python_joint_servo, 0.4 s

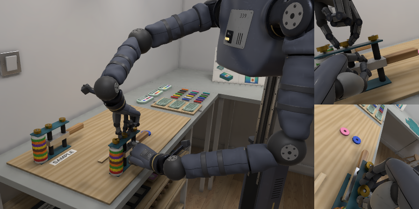R joints 70 6 -99 63 88 -106 -162, 470 -75 995, 0 0 -100, -73 -68 0, 21, tips 15 28 125, 24 63 126, 6 64 126, -10 40 66, -21 39 60. L joints 3 12 -34 75 103 -33 -75, 415 -60 893, 3 -69 -73, -64 54 -54, 0, tips 33 -78 94, 28 -110 121, 6 -40 64, -10 -37 59, -22 -38 54. Torso joints 911. Camera 623 767 1423, -29 -89 -35, -96 29 4
right.servo_j([1.218, 0.100, -1.735, 1.096, 1.528, -1.857, -2.830])
right.gripper.move(0.021)
right.move_thumb(0.015, 0.028, 0.125)
right.move_index(0.024, 0.063, 0.126)
right.move_middle(0.006, 0.064, 0.126)
right.move_ring(-0.010, 0.040, 0.066)
right.move_little(-0.021, 0.039, 0.060)
left.servo_j([0.055, 0.202, -0.595, 1.312, 1.799, -0.578, -1.314])
left.gripper.move(0.000)
left.move_thumb(0.033, -0.078, 0.094)
left.move_index(0.028, -0.110, 0.121)
left.move_middle(0.006, -0.040, 0.064)
left.move_ring(-0.010, -0.037, 0.059)
left.move_little(-0.022, -0.038, 0.054)
torso.move(0.911)

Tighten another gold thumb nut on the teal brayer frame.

right.servo_j([1.171, 0.167, -1.601, 1.010, 1.698, -1.782, -2.438])
right.gripper.move(0.004)
right.move_thumb(0.016, 0.036, 0.122)
right.move_index(0.023, 0.059, 0.124)
right.move_middle(0.006, 0.058, 0.124)
right.move_ring(-0.010, 0.040, 0.063)
right.move_little(-0.020, 0.039, 0.057)
left.servo_j([0.069, 0.213, -0.625, 1.299, 1.758, -0.553, -1.257])
left.move_index(0.021, -0.084, 0.127)
left.move_little(-0.022, -0.037, 0.055)
torso.move(0.908)
